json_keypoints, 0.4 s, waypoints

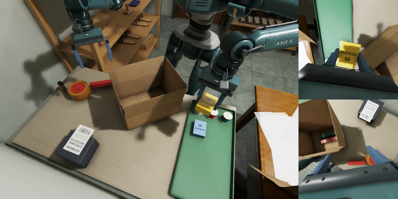R 628 -97 275, 18 36 -92, 90 -44 0, 110. L 470 344 241, 21 5 -98, 14 -99 -2, 54. Base. Camera 833 404 682, -42 -41 -81, -69 73 -1
{"right": {"points": [606.8, -140.0, 385.0, 569.9, -68.3, 275.0, 686.5, -125.0, 275.3]}, "left": {"points": [445.5, 337.5, 358.3, 475.6, 307.2, 240.1, 465.1, 380.7, 241.9]}, "base": [0.0, 0.0, 0.000]}

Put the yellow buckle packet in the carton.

{"right": {"points": [606.8, -141.4, 385.3, 570.1, -68.9, 275.7, 686.8, -125.6, 275.9]}, "left": {"points": [492.4, 236.7, 399.2, 516.0, 205.7, 280.3, 521.2, 276.0, 284.0]}, "base": [-0.2, 0.0, 0.000]}
